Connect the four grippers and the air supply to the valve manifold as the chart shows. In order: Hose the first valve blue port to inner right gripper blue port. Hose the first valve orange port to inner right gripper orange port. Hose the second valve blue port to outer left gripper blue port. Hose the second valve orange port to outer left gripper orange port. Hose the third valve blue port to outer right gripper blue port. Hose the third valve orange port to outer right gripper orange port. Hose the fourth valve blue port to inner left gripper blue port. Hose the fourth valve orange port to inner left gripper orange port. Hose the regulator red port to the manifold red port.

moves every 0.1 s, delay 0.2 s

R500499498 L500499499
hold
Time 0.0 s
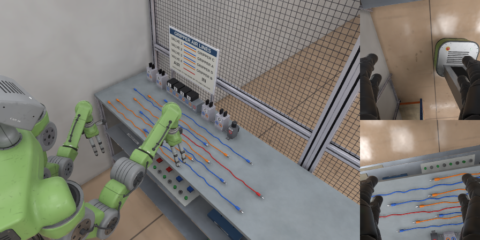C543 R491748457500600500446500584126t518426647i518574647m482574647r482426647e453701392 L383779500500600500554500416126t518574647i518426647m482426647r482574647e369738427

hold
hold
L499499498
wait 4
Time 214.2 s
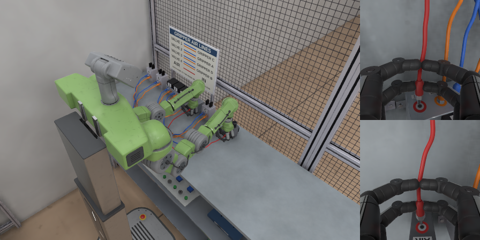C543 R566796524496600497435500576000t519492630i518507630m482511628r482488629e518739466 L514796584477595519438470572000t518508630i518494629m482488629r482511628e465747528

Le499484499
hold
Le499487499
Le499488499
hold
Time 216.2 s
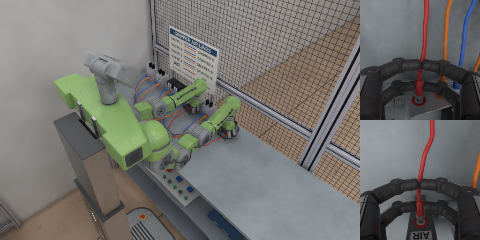C543 R568796527495600496439500579000t519492630i518507630m482511628r482488629e522735471 L517796588476595519439471574000t518508630i518494629m482488629r482511628e469740531

R502498502501500499500 L503498502501501499500
R506498505502500498500 L506498505
R509498507502500498500 L508497507501500498500
R511497509 L510497508
R511497509 L511498509
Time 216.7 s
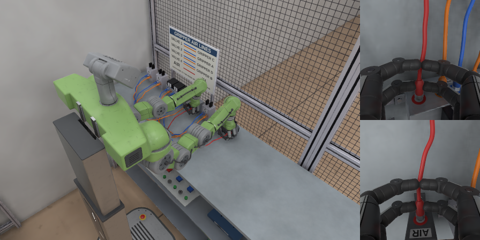C543 R569796528496600497439500579000t519492630i518507630m482510628r482488629e522735471 L518796588477595520440470574000t518508630i518494629m482488629r482511628e469740531

L510498508
R505498504m500472477 L505498504
R501498500 L501498500t501479483
R499499499 L499499499500500500500
R498499498 L498499498
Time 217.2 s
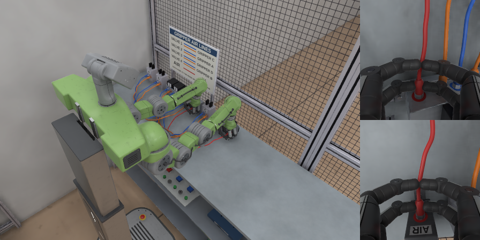C543 R570796529496600498439500579000t519492630i518507630m482510629r482488629e524733472 L518796589478596520440471574000t518508630i518494629m482488629r482510629e470738532

R498498498 L498499497t500479483
R498499498
hold
hold
Li500530474
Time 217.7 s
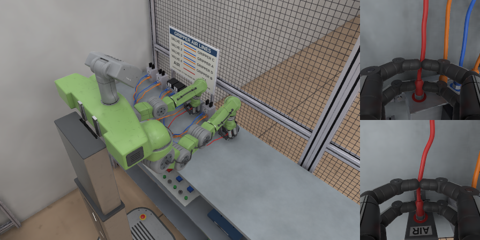C543 R570796529497600498439500579000t519492630i518507630m482510629r482488629e522736471 L518796589478595520440470574000t518508630i518494629m482488629r482510629e469741531

hold
R497499497
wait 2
R498498498 L499499499
Rt499516487i500473478m500476482r500526481 L500499500t500483486i500525479m500527481r500475482
R499499499t500504495i500490491m500489493r500513493 Lt500495494i500509492m500513492r500489493
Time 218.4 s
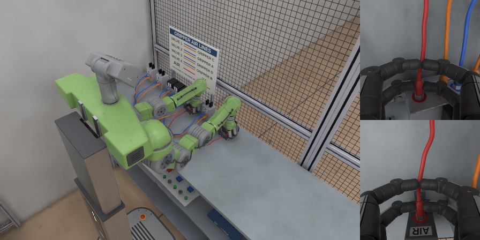C543 R570796529497600498439500579000t519492630i518507630m482510629r482488629e522736470 L518796589478595520439471574000t518508630i518494629m482488629r482511629e468741531

R498498499t500492500i500508499m500504501r500497500 L500497499t500507499i500492500m500497500r500504501
R497489497500498499500t500489501i500513500m500508502r500493501 L500488496500499500500t500510500i500487501m500493501r500508502
R495478494501496499500t500489502i500513501m500509502r500493501 L499478491500498499500t500511502i500486502m500492501r500508502
R492472486504496496500t500495501i500508501m500506501 L492472484502499494500t500505501i500492501m500495501r500506501
R489471477507496492500i500502500m500502500r500498500 L484472480505499489500i500498500r500502500
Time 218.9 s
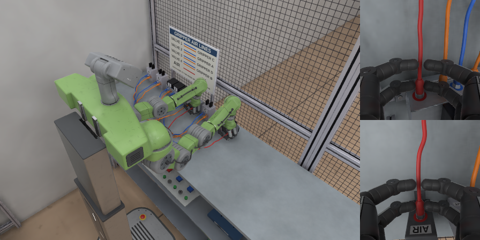C543 R570794529497600497438500579011t519485630i518512629m482514630r482485630e522735470 L519794588478595520439471574011t518514629i518488629m482485630r482514630e469739531

R487474470509498489500t500501500 L479474478506499486500t500499500
R487478468510500488500i500499500r500501500 L477478479506500485500m500501500
R489482468510500488500 L477482481506501485500
R490484469510500488500 L479483483506501485500
R491484470510500488500 L479483483507501485500
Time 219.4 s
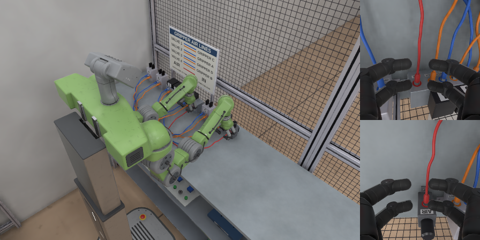C543 R565781517512599512434499575022t519481631i518519630m482519631r482481630e510746455 L512781579498596528433478571023t518519631i518481630m482481631r482519631e454749520

R490483470510500488500 L479483482507502485500
R490482469510500488500 L478483482507502484500
R489483469511500487500 L478483482507502484500
R489483469511500487500 L479483482507503485500
R490483470510500488500 L480483482507503485500
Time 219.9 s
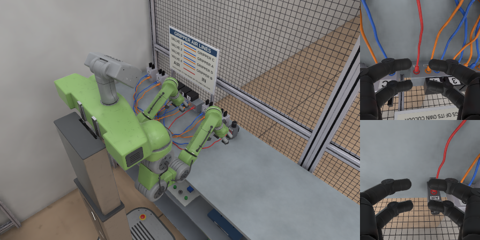C543 R560771502534589530434500575022t519481631i518519630m482519631r482481630e495759436 L502771570526588540430489571022t518519631i518481630m482481631r482519631e435761508

R491485472510500489500 L481484484507503486500
R492486475509501489500 L482486485507503487500
R493488480507501491500e475505476 L486489488505503490500
R495491485506500494500 L489492491504502493500
R497495492 L494495495502501496500
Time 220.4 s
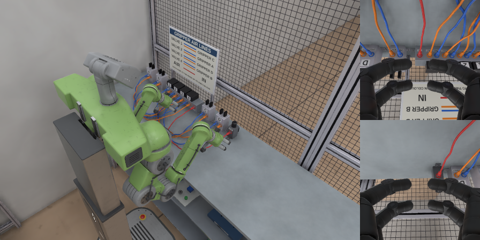C543 R555762487553572546434500575022t519481631i518519630m482519631r482481630e480768419 L492762561551571548433499574022t518519631i518481630m482481631r482519631e417770495

R499499497501500499500
hold
hold
hold
hold
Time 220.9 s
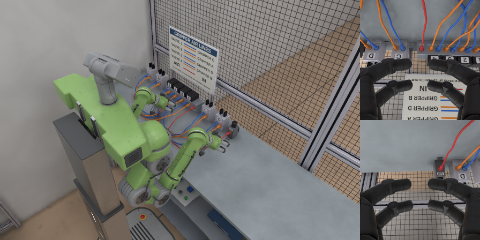C543 R554760483556566550434500575022t519481631i518519630m482519631r482481630e475769415 L489760559557566549434501575022t518519631i518481630m482481631r482519631e412771491

R500499500
hold
R500500500
R500500500
hold
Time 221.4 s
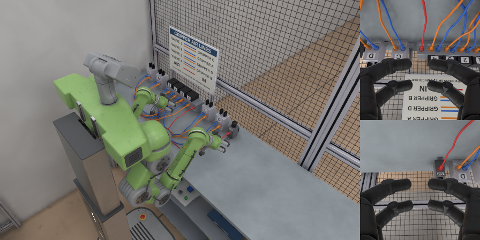C543 R554760484556566550434500575022t519481631i518519630m482519631r482481630e475769415 L489760559557566549434501575022t518519631i518481630m482481631r482519631e412771491

hold
hold
hold
hold
hold
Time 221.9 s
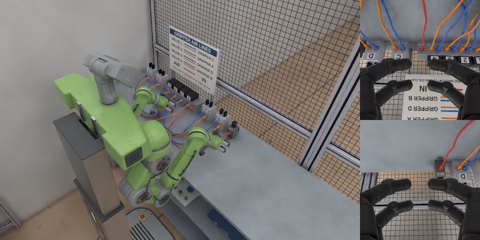C543 R555760484556566550434500575022t519481631i518519630m482519631r482481630e475769415 L489760559557566549434501575022t518519631i518481630m482481631r482519631e412771491

hold
hold
hold
hold
hold
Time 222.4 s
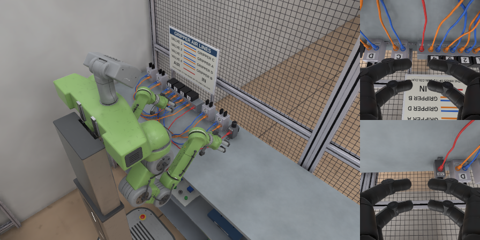C543 R555760484556566550434500575022t519481631i518519630m482519631r482481630e475769415 L489760559557566549434501575022t518519631i518481630m482481631r482519631e412771491

done
